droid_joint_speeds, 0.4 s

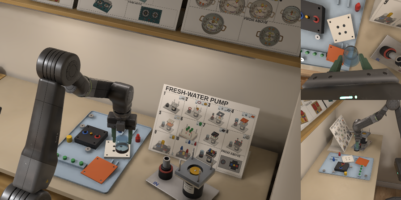R joints 11 38 84 0 58 -18, 543 -164 143, 0 0 -100, 12 -99 0, 52. Torso joints 532. Base. Camera -711 -540 1219, 81 17 -56, 23 -97 4

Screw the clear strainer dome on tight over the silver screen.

[0.43, 0.06, -0.29, 0.00, 0.23, -0.43, 0.67, 0.000, 0.000, 0.000, 0.000]
